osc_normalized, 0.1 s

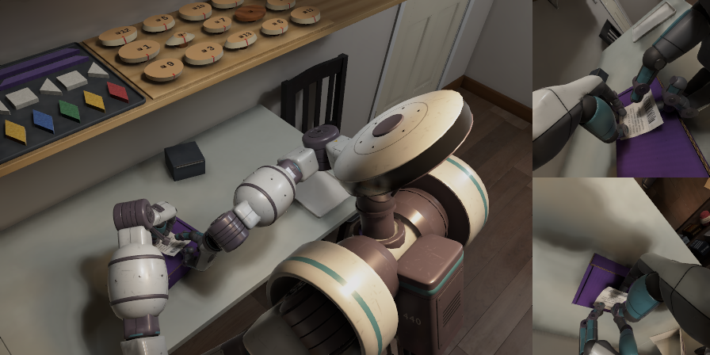R 593 93 907, 94 11 -34, -35 17 -92, 13, tips 22 35 153, 23 83 153, 9 54 92. L 677 105 889, 17 2 -99, -33 94 -4, 18, tips 20 -39 153, 30 -77 154, 6 -77 155. Base. Camera -151 662 2087, 45 -56 -69, -73 -67 7

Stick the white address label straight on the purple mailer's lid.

[0.000, 0.000, 0.000, 0.000, 0.000, 0.000, 0.73, 0.000, 0.000, 0.000, 0.000, 0.000, 0.000, 0.000, 0.000, 0.000, 0.000, 0.000, 0.000, 0.000, 0.000, 0.000, 0.70, 0.007, 0.002, 0.005, -0.006, -0.006, 0.004, 0.000, 0.000, 0.000, 0.000, 0.000, 0.000]
